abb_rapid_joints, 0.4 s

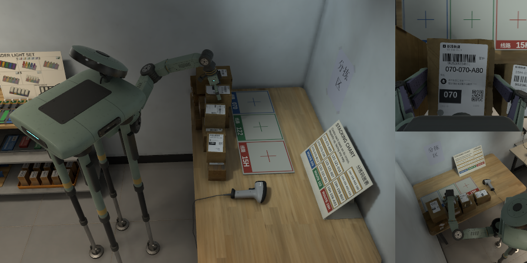R joints -28 98 65 96 85 97 160, 734 -222 237, 19 -24 -95, -77 -64 0, 120. Torso joints 584. Base. Camera -603 -1093 1438, 57 44 -69, 61 -80 -1
MoveAbsJ [-27.9,98.4,65.0,95.8,84.6,97.0,159.9], vmax, fine, tool0;
g_MoveTo 119.8;
Set_torso [584.3];
Set_base [0.0,0.0,0.0];

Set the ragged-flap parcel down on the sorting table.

MoveAbsJ [-28.1,98.2,65.2,96.5,85.2,96.6,159.7], vmax, fine, tool0;
g_MoveTo 106.8;
Set_base [0.0,-0.1,0.0];
